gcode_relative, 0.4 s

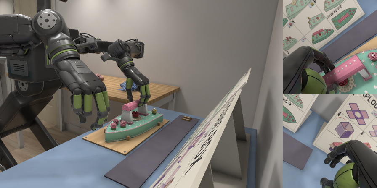R 546 -363 932, -1 0 -100, 98 -19 -1, 29, tips 15 25 124, 24 69 126, 7 69 125, -10 40 66, -21 39 59. L 512 -31 887, 1 -1 -100, -99 13 -1, 24, tips 15 -27 124, 24 -66 125, 6 -66 125, -10 -43 56, -22 -42 51. Base. Camera 809 -707 1104, -37 90 -24, 92 39 6

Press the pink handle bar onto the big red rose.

T1 G91 G1 X-0.4 Y0.1 Z0.3 A0.0 B0.0 C0.0 S28.6
T2 G91 G1 X-0.4 Y0.4 Z-9.5 A0.0 B0.0 C0.0 S9.3
